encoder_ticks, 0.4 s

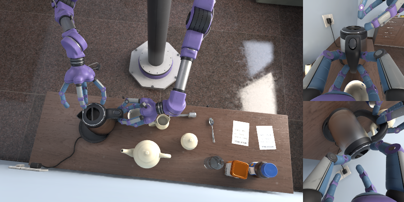R joints 7 45 117 56 -82 40, 662 -421 242, 76 -2 -64, 64 7 76, 30, tips 0 -24 179, 79 0 179, 0 25 179, -80 0 179. L joints 61 -20 11 90 -77 56, 711 -257 147, 1 -95 -30, -71 -22 67, 46, tips 0 35 179, 36 -5 179, 1 -30 178, -27 1 177. Camera 978 -147 1232, -29 3 -96, 9 100 1
2130,2564,3381,2690,1120,2505,30,0,-24,179,79,0,179,0,25,179,-80,0,179,2738,1823,2171,3071,1167,2682,46,0,35,179,36,-5,179,1,-30,178,-27,1,177

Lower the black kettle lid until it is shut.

2095,2586,3400,2679,1148,2519,30,0,-25,180,80,0,179,0,25,179,-79,0,179,2743,1823,2161,3076,1170,2676,31,-1,18,171,15,8,169,-7,-14,171,-13,-8,170
